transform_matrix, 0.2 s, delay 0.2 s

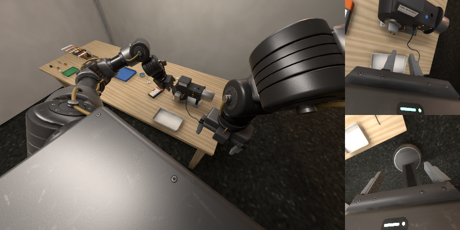R 317 18 345, 0 0 -100, 0 -100 0, 110. L 531 364 222, 42 -23 -88, 9 -95 29, 33. Camera 109 43 712, 46 34 -82, 60 -80 0
right matrix: 1.000 0.000 0.000 0.317 0.000 -1.000 -0.001 0.018 0.000 0.001 -1.000 0.345; gripper: 0.110
left matrix: 0.905 0.088 0.415 0.531 0.197 -0.954 -0.227 0.364 0.376 0.288 -0.881 0.222; gripper: 0.033

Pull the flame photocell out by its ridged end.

right matrix: 1.000 0.000 0.000 0.316 0.000 -1.000 0.000 0.018 0.000 0.000 -1.000 0.345
left matrix: 0.947 0.127 0.295 0.596 0.151 -0.987 -0.058 0.315 0.284 0.099 -0.954 0.210
